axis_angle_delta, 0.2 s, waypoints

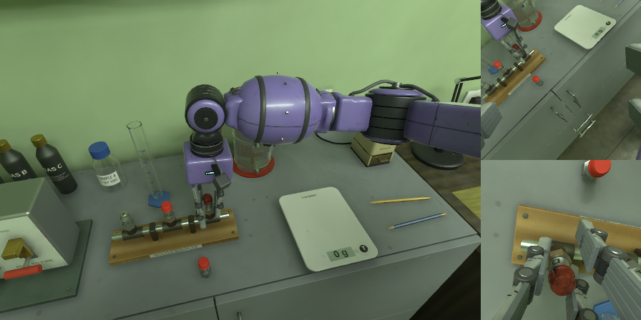R 627 -162 953, 0 12 -99, 71 69 9, 23. L 384 120 1203, 22 -75 -63, -98 -18 -13, 128. Camera 334 137 1456, 42 -62 -66, -84 -54 -3

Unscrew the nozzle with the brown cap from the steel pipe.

right position: -0.3 -0.4 -0.1; rotation: -0.20 -0.05 0.98 21.1; gripper: 0.0
left position: 0.0 0.0 0.0
